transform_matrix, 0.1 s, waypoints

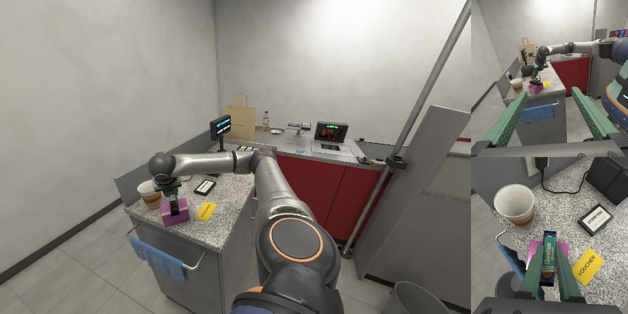R 486 -432 130, 40 -39 -83, -70 -71 -1, 21. L 427 90 312, -14 -98 -17, -99 14 -2, 80. Camera 75 -85 529, 34 -82 -45, -92 -38 0
right matrix: 0.589 -0.700 0.403 0.486 -0.584 -0.714 -0.385 -0.432 0.558 -0.009 -0.830 0.130; gripper: 0.021
left matrix: -0.041 -0.990 -0.137 0.427 -0.163 0.142 -0.976 0.090 0.986 -0.018 -0.167 0.312; gripper: 0.080

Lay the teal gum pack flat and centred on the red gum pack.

right matrix: 0.589 -0.700 0.403 0.486 -0.584 -0.714 -0.386 -0.432 0.558 -0.008 -0.830 0.126; gripper: 0.019
